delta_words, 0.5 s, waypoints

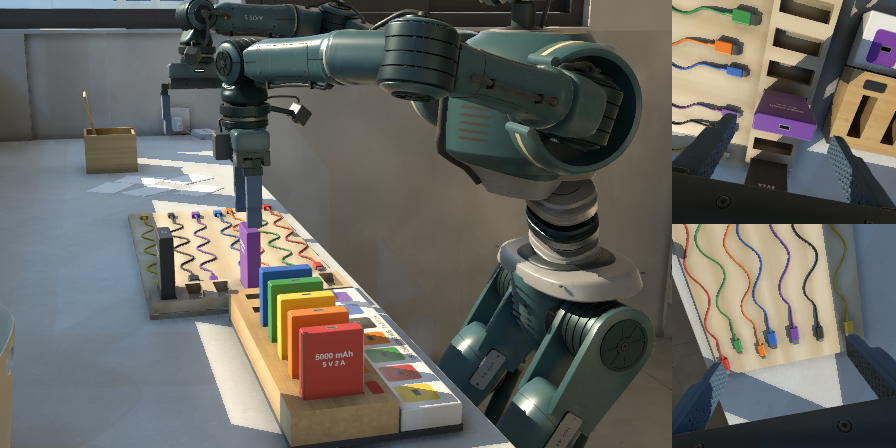R -256 244 1688, 2 99 -11, -96 -1 -27, 110. L -123 295 1228, 1 100 0, 27 0 -96, 86. Base. Camera 431, 0 25 97, 100 -1 0

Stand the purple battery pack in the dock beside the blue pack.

R right 0 L right 1 down 49 near 1 tipaway 0 B500500500
